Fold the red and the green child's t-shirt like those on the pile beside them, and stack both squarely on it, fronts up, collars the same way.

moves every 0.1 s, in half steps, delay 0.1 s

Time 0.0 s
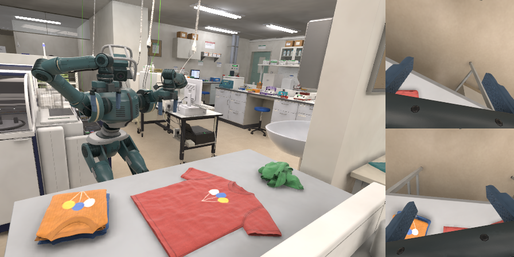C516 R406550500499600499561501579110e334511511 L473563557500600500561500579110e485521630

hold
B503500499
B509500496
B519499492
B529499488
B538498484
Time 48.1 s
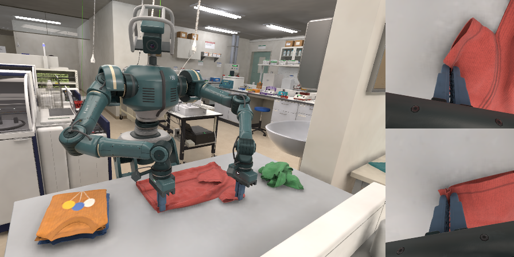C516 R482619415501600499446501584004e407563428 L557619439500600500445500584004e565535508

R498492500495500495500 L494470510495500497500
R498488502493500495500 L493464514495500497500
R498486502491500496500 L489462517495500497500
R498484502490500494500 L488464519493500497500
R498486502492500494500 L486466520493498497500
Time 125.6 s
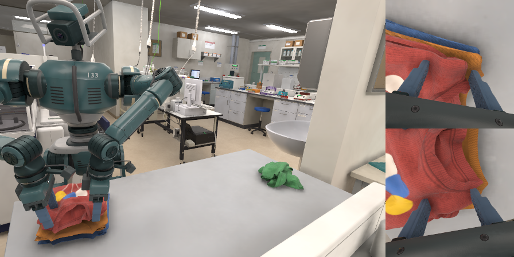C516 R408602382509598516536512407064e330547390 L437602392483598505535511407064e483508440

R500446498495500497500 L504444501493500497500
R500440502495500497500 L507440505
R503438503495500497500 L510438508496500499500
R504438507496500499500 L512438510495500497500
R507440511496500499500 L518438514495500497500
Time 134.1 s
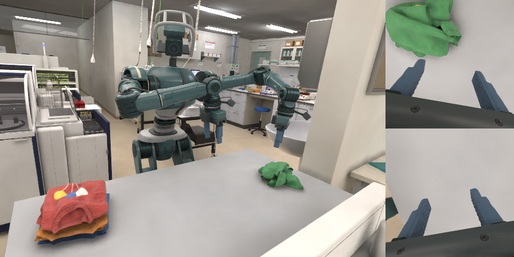C516 R528566458512599508555500417064e451530437 L604572472495600500446497416077e598502546

L540506495499530496500
L539504493499530496500
L538504494499530496500
L538504494499528496503
L536504496499526496500
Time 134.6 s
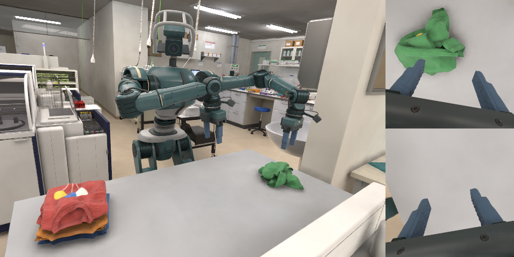C516 R528566458512599508555500417064e451530437 L615574470499600500423499436080e598505543

L530504497500522498500
L522504497500518498500
L516502496500512498500
hold
L504500499
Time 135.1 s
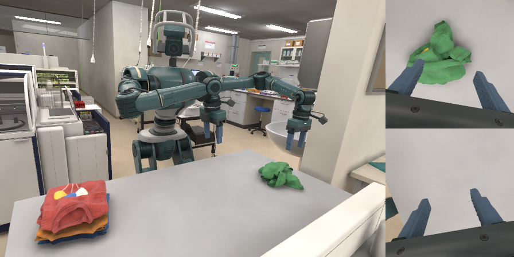C516 R528566458512599508555500417064e451530437 L620574470500600500416500445080e597507541

L500500500500500500500
L500500500
L500500500500502500500
L496500501500506500500
L492502502500510500497
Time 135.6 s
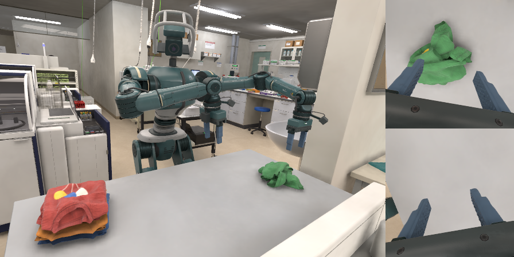C516 R529566458512599508555500417064e451530437 L619574470500600500415500447080e597507541

L486504503500516500500
L482506504500522500496e501492506
L479508507500528500500
L477512507500532500496
L477512507500534500500
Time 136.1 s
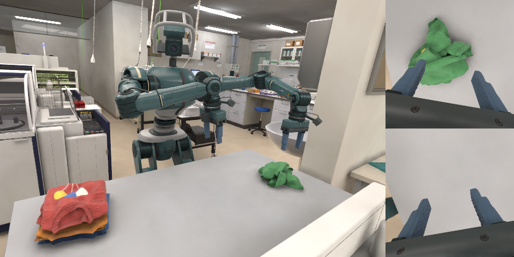C516 R528566458512599508555500417064e451530437 L614577471500600500405500470070e598506543

L477514507502532500497
L477514507500532500500
L477516507500534500497
L479518507500534500500
L479518507500532500497
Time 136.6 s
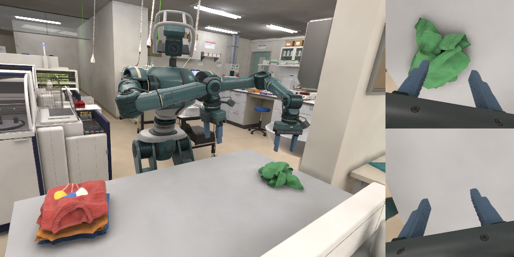C516 R528566458512599508555500417064e451530437 L608580473500600500400500498064e599508546

L479518509500532500500
L479520509500534500500
L481522508500534500500
L483522508500534500495
L481522506500532502500
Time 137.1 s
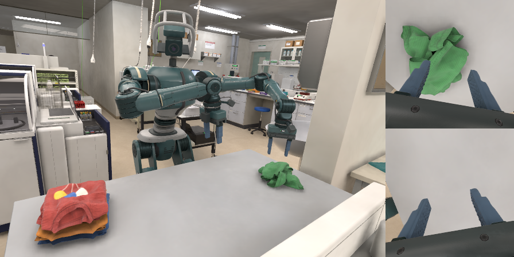C516 R529566458512599508555500417064e451530437 L603586476500600500404500529056e601510548

L481524506500532500500
L483526508500534500500
L483528508502534500496e500504500
L485530507500532500500
L485530507500532500500
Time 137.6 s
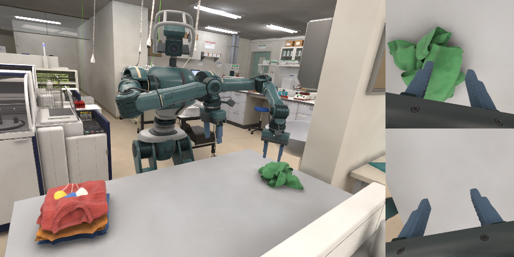C516 R528566458512599508555500417064e451530437 L598594478500600500419500559052e601512548

L487528507500530500500
L489524505500526500500
L493520504500518500500
L495514503500512500500
L497508503500508500500
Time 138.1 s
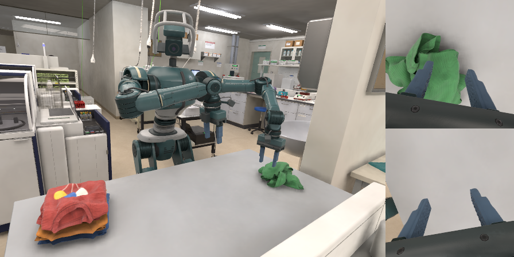C516 R528566458512599508555500417064e451530437 L596599479500600500431500572052e601515548

hold
hold
hold
L498500490502500498500
L495500479503500495500
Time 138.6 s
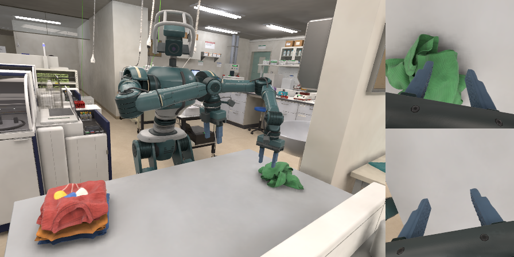C516 R529566458512599508555500417064e451530437 L596599478501600500432500574052e601515547

L493502467506502492500
L495506460510504490504
L496512456511506485500
L497518458511506483506
L498520464511506483500
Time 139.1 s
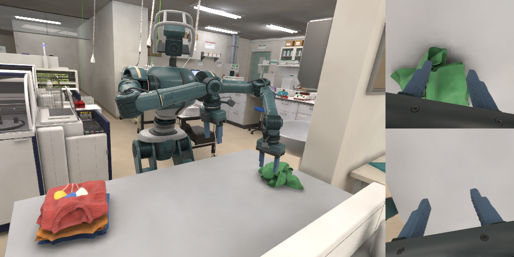C516 R528566458512599508555500417064e451530437 L594602468512599509435501576060e594517532

L502522471511506485500
L506528480511506485500
L510532488509506486500
L511538495508506488500
L515542501508504490500
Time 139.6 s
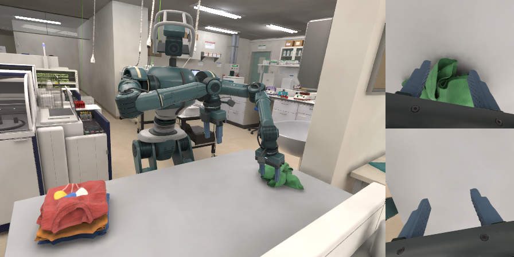C516 R528566458512599508555500417064e451530437 L596610463525595517440502580060e585523521

L515540505
L513532505502502498500
L512522508
L510516506
hold
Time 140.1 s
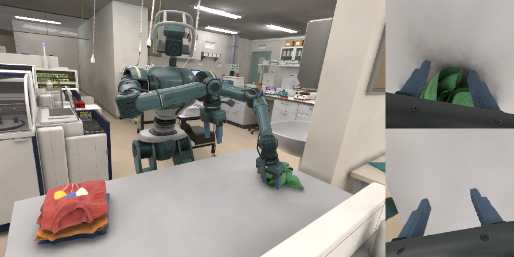C516 R529566458512599508555500417064e451530437 L599618465528594519441502581060e584528520

L502502502
hold
hold
hold
hold
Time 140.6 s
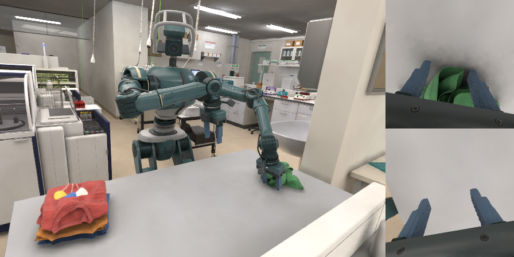C516 R528566458512599508555500417064e451530437 L600618465528594519441502581060e584528520

L500502500
L500504502
L500504502
L502504502
L502504500
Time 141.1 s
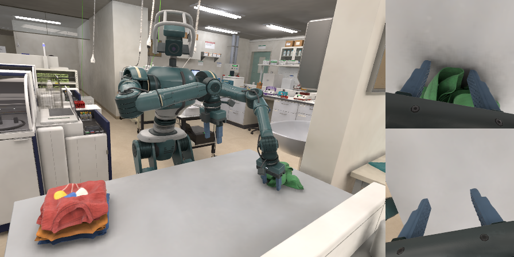C516 R528566458512599508555500417064e451530437 L600619465528594519441502581060e584529520

L500506500502500500493
L500504500
L502502500500500500491
hold
L504502499498500498492
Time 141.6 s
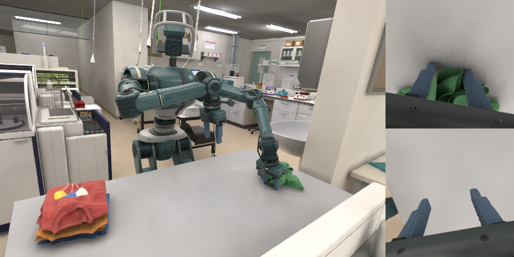C516 R528566458512599508555500417064e451530437 L600619465528594520441500581041e583530520

hold
hold
hold
L502504500500500500490
L502504500500500500490
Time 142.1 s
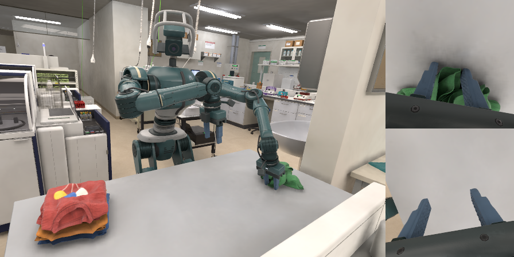C516 R528566458512599508555500417064e451530437 L600619466528594519441501581028e584529520

hold
L504504499
L504504499498500498492
hold
L505504497500500498492
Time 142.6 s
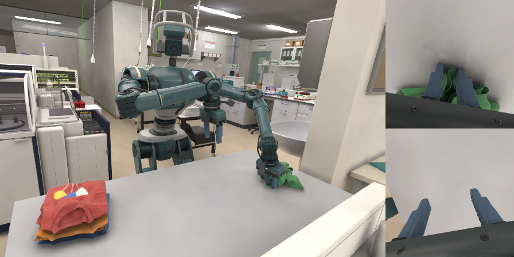C516 R528566458512599508555500417064e451530437 L600619466528594519441501581016e584529520

hold
L504504499500500500495
hold
L504504499498500498495
hold
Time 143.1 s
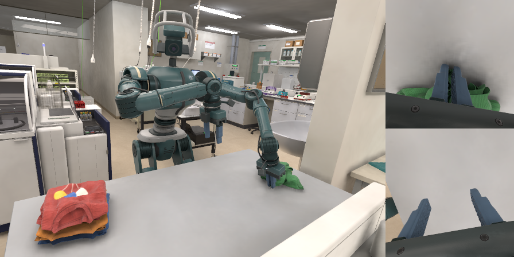C516 R528566458512599508555500417064e451530437 L600619465528594519441501581004e584530520

hold
hold
L502504500500500500500
hold
hold
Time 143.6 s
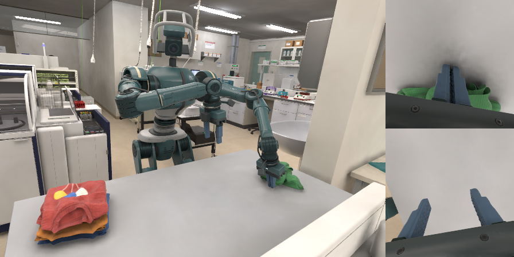C516 R528566458512599508555500417064e451530437 L600619465528594519441501581004e584529520

hold
hold
hold
R497500497502500498500 L498496498498500500500
R492500494503500495500 L493484497
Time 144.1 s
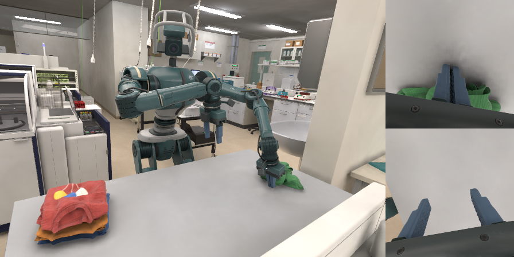C516 R528566458512599508555500417064e451530437 L600619465528594518441502581004e584529520

R484498491505500495500 L487468495496500501500
R479496488505500493500 L482458494495500503500
R476496485506500490500 L480448492493502504500
R474496483508500488500 L477442491491502504500
R473496481510500488500 L475438491491500504500
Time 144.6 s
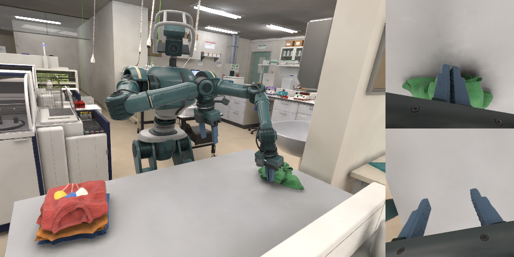C516 R522565454521597514555500417064e440533435 L595605463526596511442506581004e587520523

R476496483510502488500 L476438493491500504500
R476496485508502488500 L478438495491502504500
R476494485508500488500 L478438495493502504500
R478494484508500488500 L478438495492500502500
R480494486508500488500 L481438496490500500500
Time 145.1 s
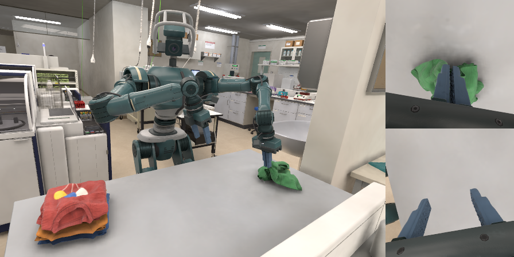C516 R516564450532592521555500416064e427536436 L589589462523597503442511581004e590510528

R480496486510500488500 L483438498487502499500
R480494486510500488503 L483438498487502497500
R482496486510500488500 L483436496487502497500e500458518
R482494486510500488500 L483436498489502496500
R482494486510500488500 L484436500488502494500
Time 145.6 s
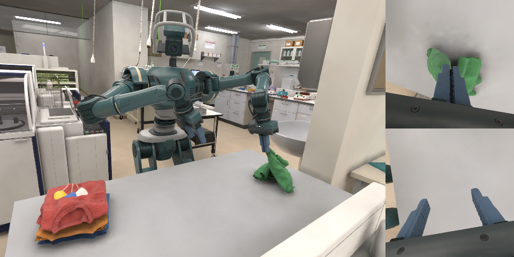C516 R511563446542586528555500416067e417538438 L585573461526596492444521580004e592500534

R484494485507500486500 L484436500487500495500
R484496485507500486500 L484436500487500497500
R484494485510500488500 L484436500487502497500
R486494485510500488500 L484436500487502497500
R487494487510500488503 L484436500489502496500
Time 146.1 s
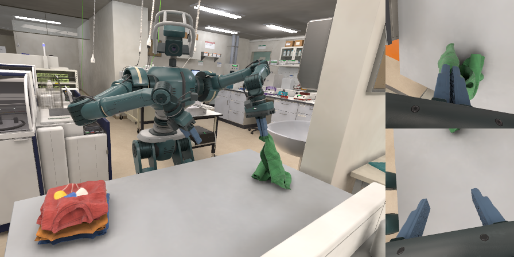C516 R507561442552578534555500416067e408540440 L580556461529594480446533577004e592492541

R487494487510500488500 L484436500489502496500
R487494487508500488500 L484436502487502495500
R489494488507500486500 L486436501487500495500e492468520
R492494490509502486500 L486436501487500497500e490468519
R492496490510502488500 L484436500487502497500
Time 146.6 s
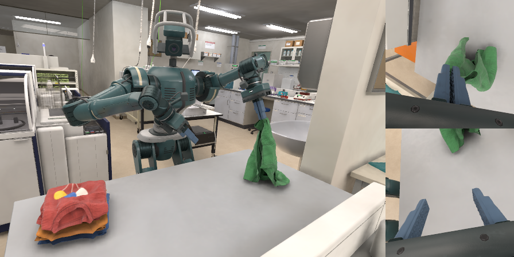C516 R503560439562567540554500416070e402542443 L575537461532589468448545573004e590484546

R492494490508500488500 L484436502488502494500
R492494492508500488500 L486436503488502494500
R492494492508500490503 L484436504487502495500
R492496492506500490500 L484436504487500495500
R494496491506500490500 L484436502488500494500
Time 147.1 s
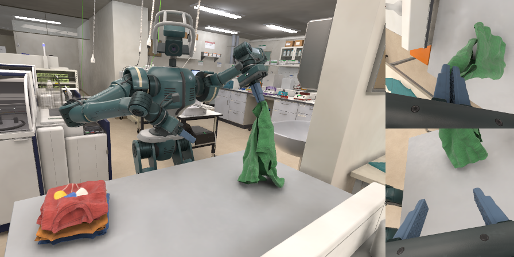C516 R501558437569558545555500416073e399544445 L571520462536583458451555568004e588478551

R494496491508500490500 L484436502488502494500
R494494491508500490500 L484436504488502494500
R492494494506500488500 L485434505486502493500e486474518
R494494493506500488503 L485434505486500493500e483472516
R494496493506500490500 L485436505488500494500e485476514
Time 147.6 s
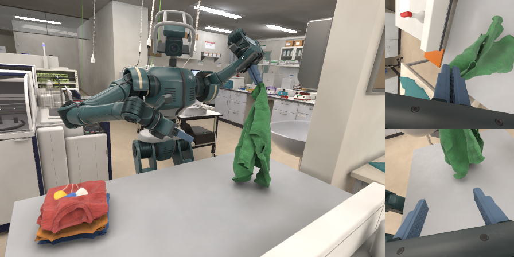C516 R500557435573548548555500416075e397545447 L568504463539576449455565562004e585472555

R494496493508500490500 L484438504488502494500e485480514
R494496493508500490500 L484438504487502495500
R494494493506500490500 L483434506487502495500
R497494495506500490500 L485434505488500494500
R497496495508500490503 L485436505488500492500
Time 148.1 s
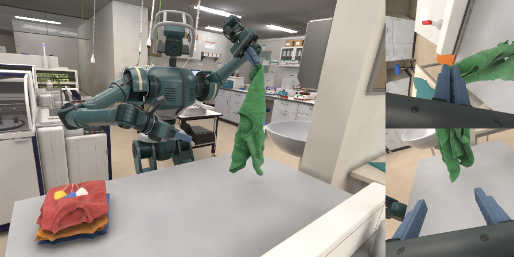C516 R498556433578537551555500416076e396547449 L563485464543567440460574554004e581467558

R497496495508500490500 L485436507486502493500
R497496497506500490500 L485438507487502495500
R500494498506500490500 L487442507489500496500
R502496498506500490500 L489450505491500496500
L491462504493502495500
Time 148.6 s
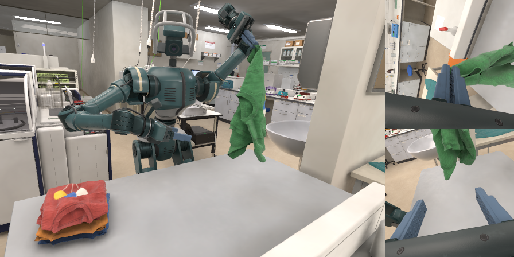C516 R498555432580527553555500416079e396550450 L559470466545559433463581546003e577463560

R500498498503500495500 L495474503493500497500
R500498500502500498500 L498486502
L500496500500500498500
hold
hold
